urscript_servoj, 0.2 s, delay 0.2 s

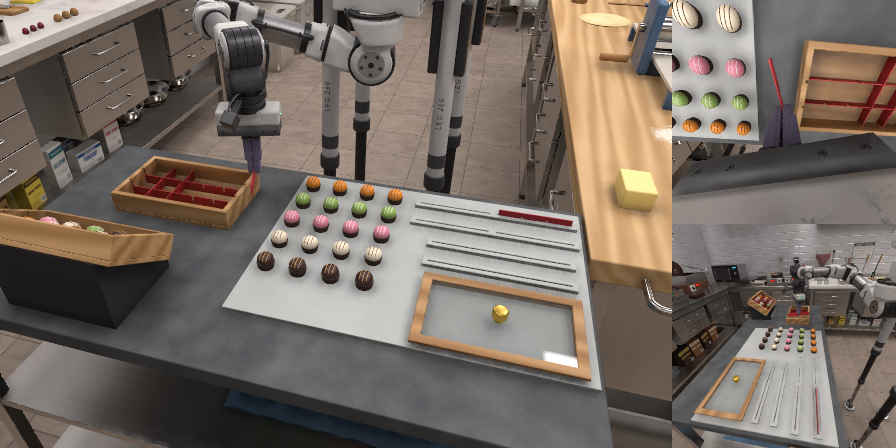R joints 74 105 -78 117 -71 94 22, 645 -97 102, -1 0 -100, 39 -92 0, 1. Torso joints 615. Base. Camera 1403 371 603, -75 -30 -59, -37 93 0
servoj([1.2927, 1.8243, -1.3692, 2.0336, -1.2455, 1.6429, 0.3795])
rq_move(253)
set_torso([0.615])
set_base([0.000, 0.000, 0.0000])

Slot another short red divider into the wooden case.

servoj([1.4084, 1.8034, -1.4358, 1.8727, -1.3097, 1.6425, 0.3544])
rq_move(254)
set_base([0.000, 0.000, -0.0001])
